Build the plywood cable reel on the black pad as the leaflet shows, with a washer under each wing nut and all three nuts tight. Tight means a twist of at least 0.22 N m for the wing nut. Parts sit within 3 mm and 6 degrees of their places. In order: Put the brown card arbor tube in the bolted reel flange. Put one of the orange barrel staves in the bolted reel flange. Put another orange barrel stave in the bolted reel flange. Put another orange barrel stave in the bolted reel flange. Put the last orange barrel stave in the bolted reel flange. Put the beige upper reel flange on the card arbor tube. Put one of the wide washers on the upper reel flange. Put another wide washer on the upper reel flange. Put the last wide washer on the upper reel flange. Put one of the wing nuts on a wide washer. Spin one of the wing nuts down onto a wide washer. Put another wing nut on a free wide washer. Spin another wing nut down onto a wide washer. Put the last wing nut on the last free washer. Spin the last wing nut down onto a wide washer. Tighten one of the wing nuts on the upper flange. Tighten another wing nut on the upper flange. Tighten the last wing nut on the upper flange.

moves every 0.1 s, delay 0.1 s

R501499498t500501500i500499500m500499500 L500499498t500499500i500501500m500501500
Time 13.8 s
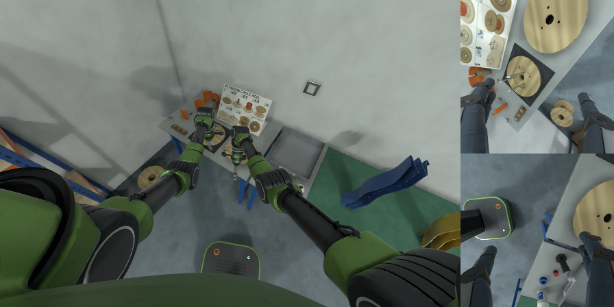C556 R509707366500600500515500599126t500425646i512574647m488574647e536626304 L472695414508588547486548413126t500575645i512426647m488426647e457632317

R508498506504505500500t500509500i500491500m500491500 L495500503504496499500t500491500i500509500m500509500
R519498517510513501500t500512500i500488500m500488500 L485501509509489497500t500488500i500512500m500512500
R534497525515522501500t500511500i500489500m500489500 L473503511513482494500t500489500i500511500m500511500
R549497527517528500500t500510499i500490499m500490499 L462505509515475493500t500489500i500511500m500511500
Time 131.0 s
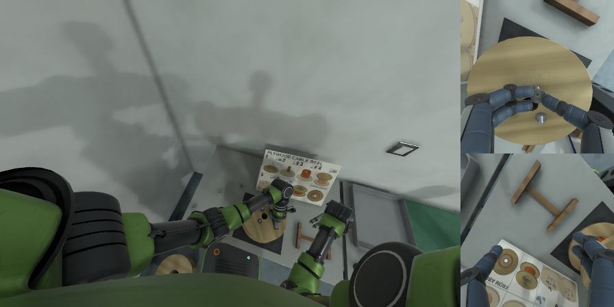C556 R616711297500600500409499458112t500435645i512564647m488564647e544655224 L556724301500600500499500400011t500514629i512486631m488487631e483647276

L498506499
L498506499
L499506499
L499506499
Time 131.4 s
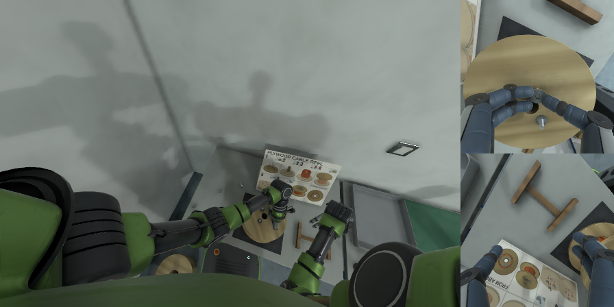C556 R616711297500600500409499458112t500435645i512564647m488564647e544655224 L555726301500600500499500400011t500514629i512486631m488487631e484647277

L499506499
L499507499
L499506499
L499506499
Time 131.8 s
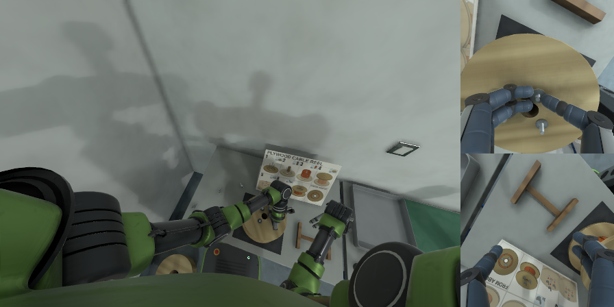C556 R616711297500600500409499458112t500435645i512564647m488564647e544655224 L556728301500600500499500400011t500514629i512486631m488487631e484646277

hold
hold
hold
hold
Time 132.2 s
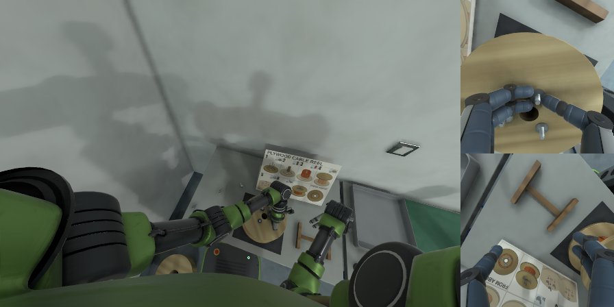C556 R616711297500600500409499458112t500435645i512564647m488564647e544655224 L556729301500600500499500400011t500514629i512486631m488487631e485646277

hold
hold
L498499500
hold
hold
L498499499
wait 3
Lt500498499i500501500m500502499
Lt500501500i500501500m500501500
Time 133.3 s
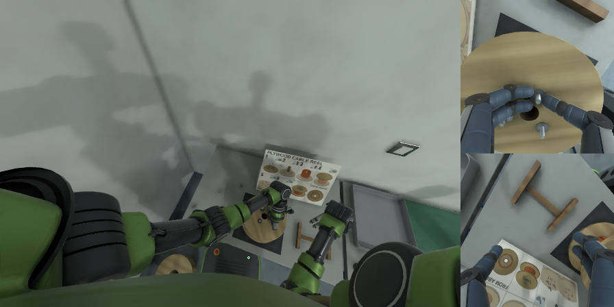C556 R616711297500600500409499458112t500435645i512564647m488564647e544655224 L555729301500600500499500400011t500514630i512486631m488487631e484646277

Lt500502500i500498500m500498500
Lt500503500i500497500m500497500
Lt500504500i500495500m500494500
Lt500508500i500492500m500492500
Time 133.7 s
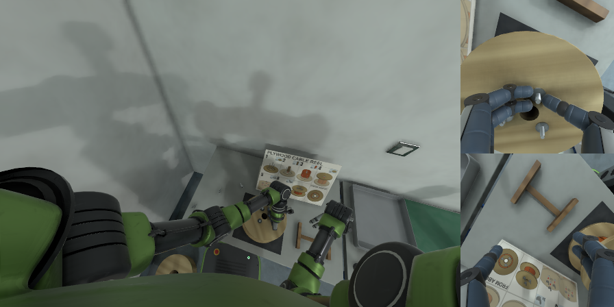C556 R616711297500600500409499458112t500435645i512564647m488564647e544655224 L555729301500600500499500400013t500516630i512485631m488486631e484646277

Lm500493500
hold
hold
hold
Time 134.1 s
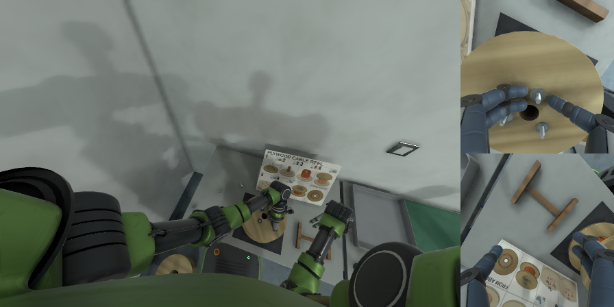C556 R616711297500600500409499458112t500435645i512564647m488564647e544655224 L555729301500600500499500400028t500523630i512478631m488478631e484646277

L499494499
L499483499
L499475499
L499471499
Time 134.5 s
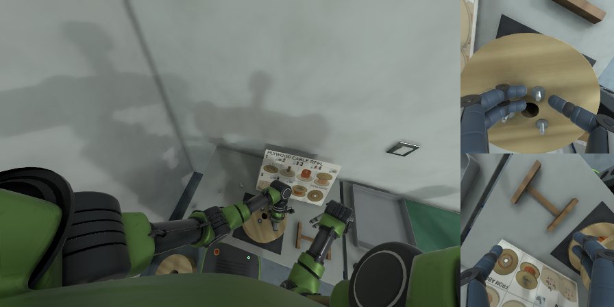C556 R616711297500600500409499458112t500435645i512564647m488564647e544655224 L555727301500600500499500400029t500524630i512477631m488478631e484647277

L499476499
L499485499
L499493499500500501500
hold
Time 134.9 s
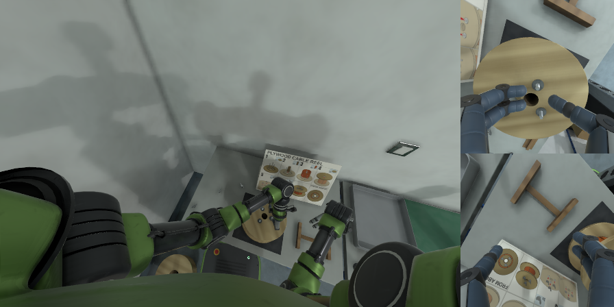C556 R616711297500600500409499458112t500435645i512564647m488564647e544655224 L555720301500600500499500400029t500524630i512477631m488478631e482648276

hold
hold
hold
Lt500506506i500494506m500494506
Lt500522515i500479515m500478515
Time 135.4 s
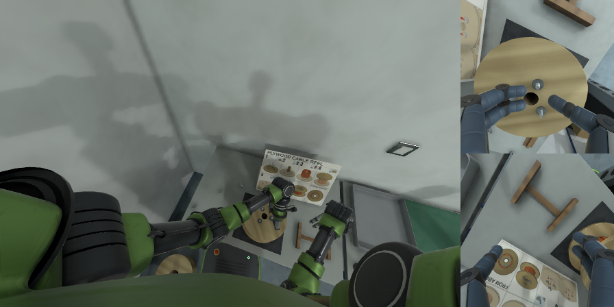C556 R616711297500600500409499458112t500435645i512564647m488564647e544655224 L555719301499600500499500400030t500524630i512477631m488477631e482648276

Lt500540516i500461516m500460516
Lt500541510i500457509m500456509
Li500469502
Lt500512500
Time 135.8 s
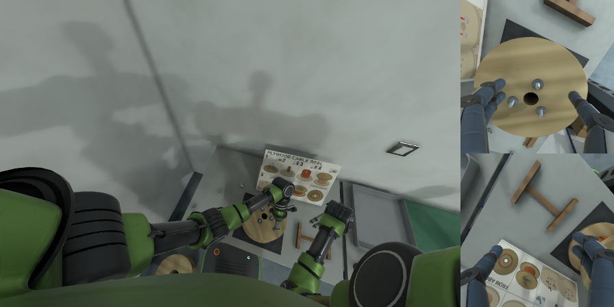C556 R616711297500600500409499458112t500435645i512564647m488564647e544655224 L555719301499600500499500400112t500565647i512436648m488435648e482648276

Lt500507499i500494499m500495499
hold
L498498499t500498499i500504500m500504500
L497490500t500489500i500512500m500512500
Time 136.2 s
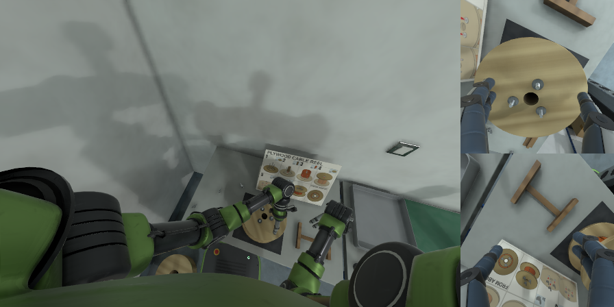C556 R616711297500600500409499458112t500435645i512564647m488564647e544655224 L555719301499600500499500400126t500575646i512426647m488426647e482648276

L493482501500499500500t500489500i500512500m500512500
L478481504500497500500t500489500i500511500m500511500
L458485507500494500500t500490500i500511500m500511500
L439492511501490499500t500489500i500511500m500511500
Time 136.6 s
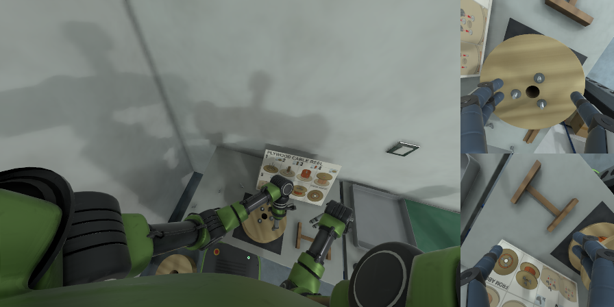C556 R616712297500600500409499458112t500435645i512564647m488564647e544655224 L552715302499600500501500400104t500561646i512440647m488440647e480649275

L427496513502487497500t500490500i500511500m500511500
L420498514503485496500t500490500i500511500m500511500
L418499514504484495500t500490500i500511500m500511500
L418499514505483496500t500490500i500511500m500511500
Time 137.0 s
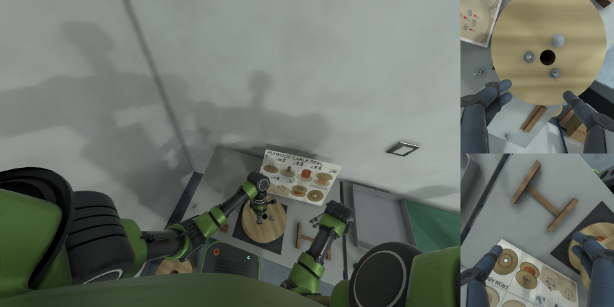C556 R616711297500600500409499457112t500435645i512564647m488564647e544655224 L529713307503600502515502401078t500549646i512453647m488454647e462655268

L418500514506483496500t500489500i500512500m500512500
L418500514507484497500t500489500i500512500m500512500
L418500514507484498500t500488500i500512500m500512500
L418500515508484499500t500488500i500512500m500512500
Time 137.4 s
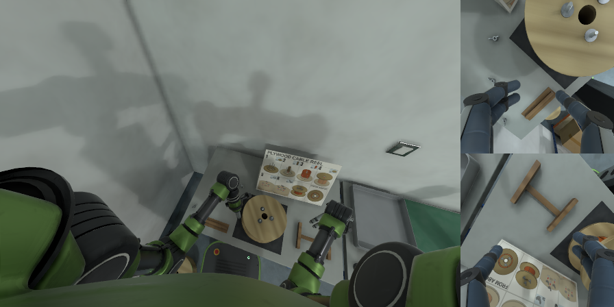C556 R616711297500600500409499458112t500435645i512564647m488564647e544655224 L503713312507599509533506406052t500536646i512467647m488467647e446657254

L418500515509484500500t500487500i500512500m500511500
L418500514509485501500t500494499i500506499m500506499
L419500514510486502500t500494499i500505499m500504499
L419500514510486504500t500496499i500503499m500504499
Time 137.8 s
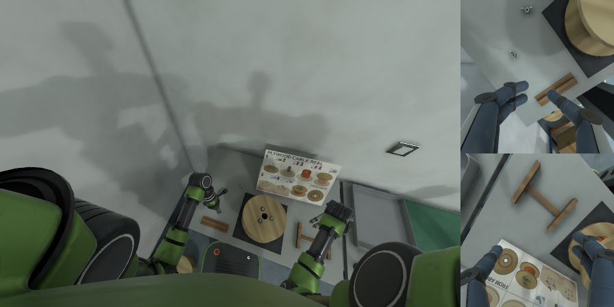C556 R616711297500600500409500458112t500435645i512564647m488564647e545655224 L474713318506598520551515415028t500524645i512479646m488479646e443655238

L420503515509487505500t500497500i500501500m500501500
L426516514504490506500t500497499i500502500m500502500
L435532513498494506500t500501500i500499500m500499500
L454552510490499504500t500501500i500500501m500500501
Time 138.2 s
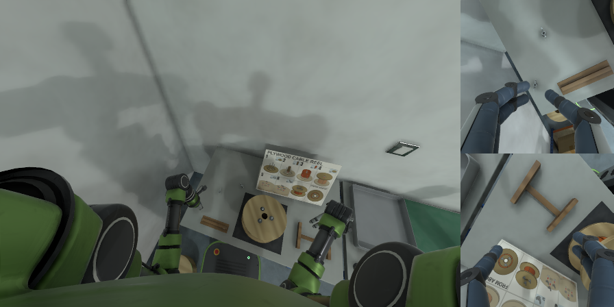C556 R616711298500600500409500458112t500435645i512564647m488564647e544655225 L453716323500596527559522422023t500520645i512480646m488480646e448655235

L473566507483504502500
L488569505480506500500
L495562503480507498500
L498547501486505498500
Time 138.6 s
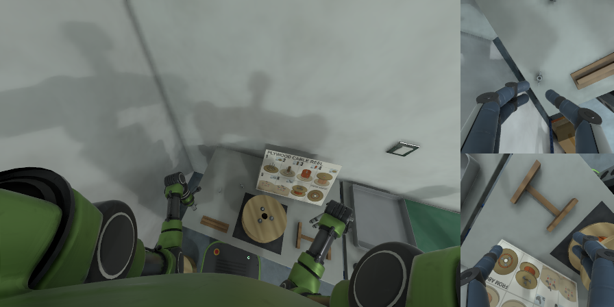C556 R616711297500600500409500458112t500435645i512564647m488564647e544655224 L444736325498600510556509418024t500521645i512480647m488480647e448657249

L499533499i500500499
L500519498m500500499
L500509498499500500500
hold
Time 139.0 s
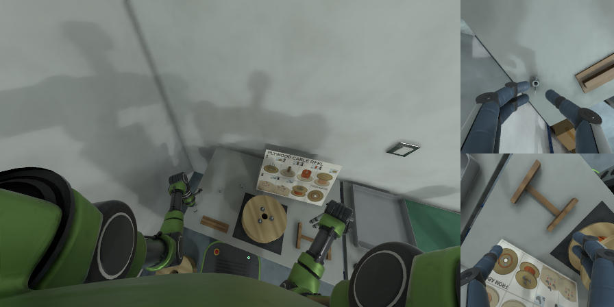C556 R616711297500600500409500458112t500435645i512564647m488564647e544655224 L443747324500600500553500415024t500522645i512480646m488480646e446657261

hold
hold
hold
hold
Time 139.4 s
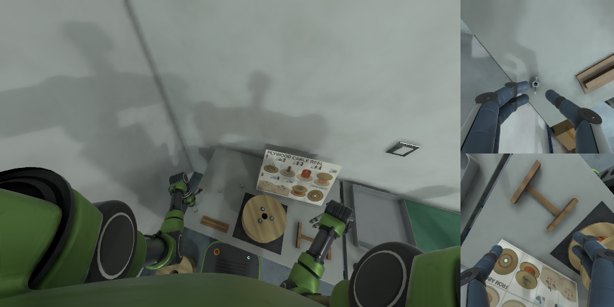C556 R616711297500600500409500458112t500435645i512564647m488564647e544655224 L443747325500600500554500416024t500522645i512480646m488480646e446657261

hold
L501499499
hold
hold
L500500499
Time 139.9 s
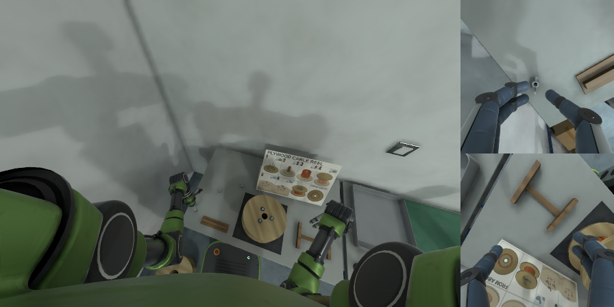C556 R616711297500600500409500458112t500435645i512564647m488564647e544655224 L444747325500600500554500416024t500522645i512480646m488480646e446657261

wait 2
L500505499
L500511499
L500515500500501500500
L500516500
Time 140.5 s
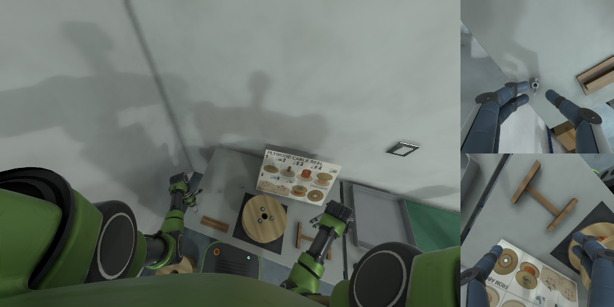C556 R616711297500600500409500458112t500435645i512564647m488564647e544655224 L444749325500600500554500416024t500522645i512480646m488480646e446657263

L500515500
L500513500
L500509499
hold
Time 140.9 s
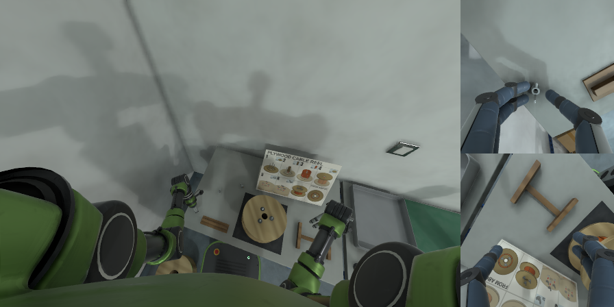C556 R616711297500600500409500458112t500435645i512564647m488564647e544655224 L444754325500600500553500415024t500522645i512480646m488480646e446657265

hold
hold
Lt500498500i500501500m500501500
Lt500495498i500503499m500503499
Lt500494498i500504499m500504499
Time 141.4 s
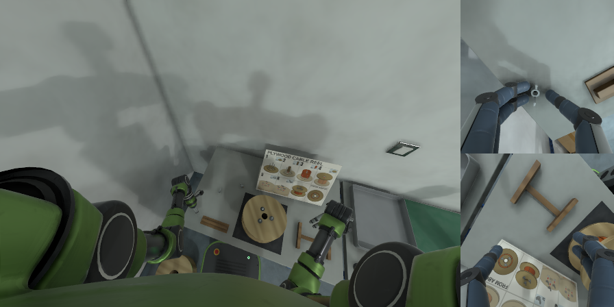C556 R616711297500600500409500458112t500435645i512564647m488564647e544655224 L444755325500600500553500415022t500520645i512481646m488481646e445657266

Lt500493498i500506499m500506499
hold
Lt500504502i500498501m500498501
Lt500500502i500502501m500502501
Lt500500502
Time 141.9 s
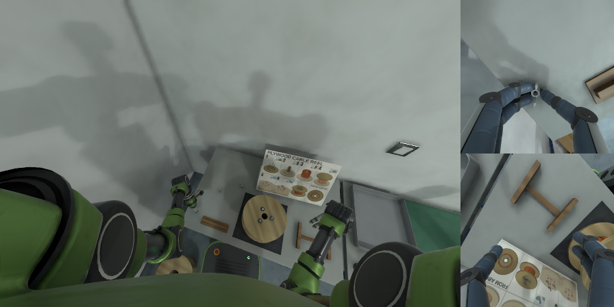C556 R616711297500600500409500458112t500435645i512564647m488564647e544655224 L444755325500600500553500415014t500516644i512484646m488485646e445656266

Lt500497501
Lt500496500i500504500m500504500
Lt500496500i500504500m500504500
L500499499t500495500i500504500m500504500
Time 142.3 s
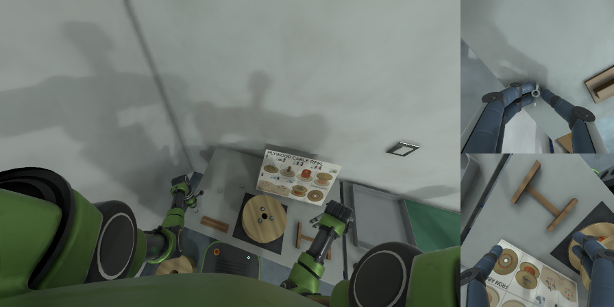C556 R616711297500600500409500458112t500435645i512564647m488564647e544655224 L444755325500600500553500415009t500514645i512487646m488488646e445657266

L500490499t500499500i500501500m500501500
L500478499501500500500t500496498i500502499m500502499
L500460499504499501500t500493496i500505497m500505497
L501445497508497501500t500492496i500506497m500506497
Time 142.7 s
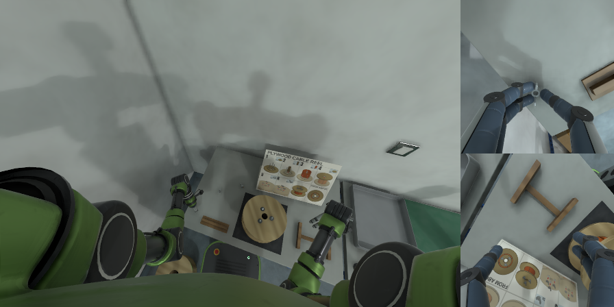C556 R616711297500600500409500458112t500435645i512564647m488564647e545655224 L444751325500600500553500415007t500512645i512488647m488489647e446657264

L510434494512493502500t500492497i500507498m500507498
L523431491513489501500
L543443486506486499500
L561460482497486497500i500507497
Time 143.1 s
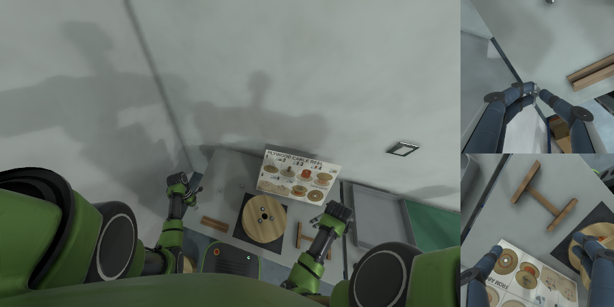C556 R616711297500600500409500458112t500435645i512564647m488564647e544655224 L448731324498599512560511420005t500511645i512489647m488489647e448657249

L574476479490486496500
L580485478488487497500
L582489477490485497500
L583490476494483498500
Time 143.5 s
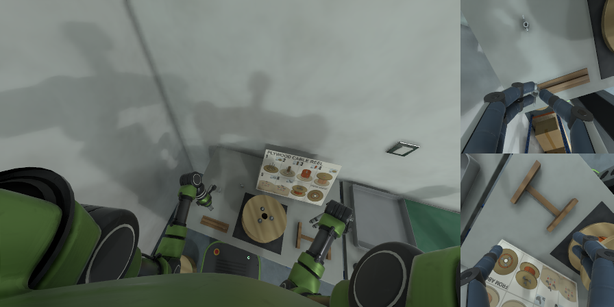C556 R616711297500600500409500458112t500435645i512564647m488564647e544655224 L474722317498600503573503431005t500512645i512489646m488489647e445656243

L584491474497481498500
L584491473499481498500
L584491473500480498500
L584491474500480498500
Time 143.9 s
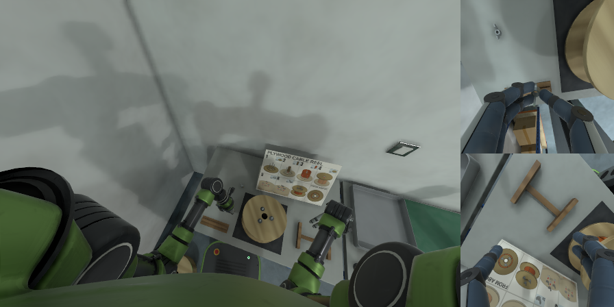C556 R616711298500600500409500458112t500435645i512564647m488564647e544655224 L500720309498600500585502448005t500512645i512489646m488489647e441656245

L584491475500480498500
L583491475500481498500
L578493477500482498500
L569495479500484497500
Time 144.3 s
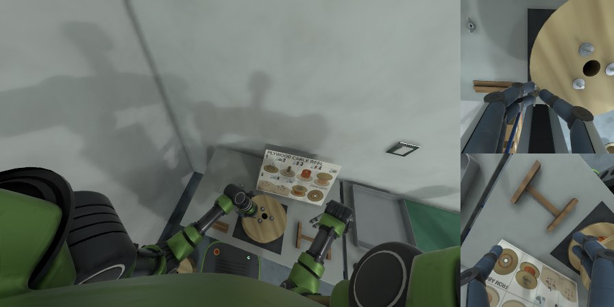C556 R616711297500600500409500458112t500435645i512564647m488564647e544655224 L523717303498600500594502465005t500512645i512489646m488489647e442657251

L552501483500488498500
L535505488500492498500
L519505492
hold
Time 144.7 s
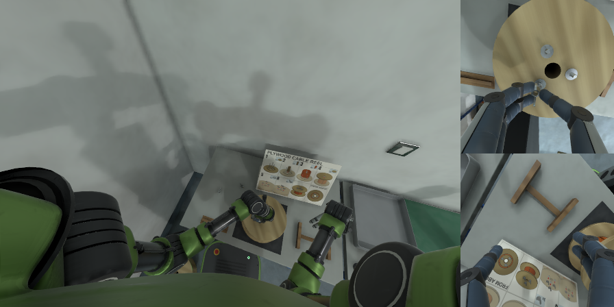C556 R616711297500600500409499458112t500435645i512564647m488564647e544655224 L539718298499600500597501477005t500512645i512489646m488489647e448657256

L503501498500499499500
hold
hold
hold
L499501499
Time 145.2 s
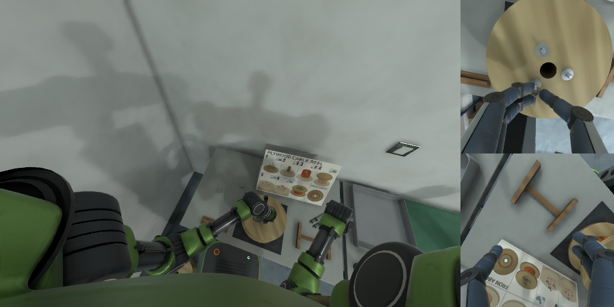C556 R616711297500600500409500458112t500435645i512564647m488564647e544655224 L541718298500600500598500478005t500512645i512489646m488489647e450657257

L498503499
L498505499
L498506499t500493498i500506498m500507497
L499506499
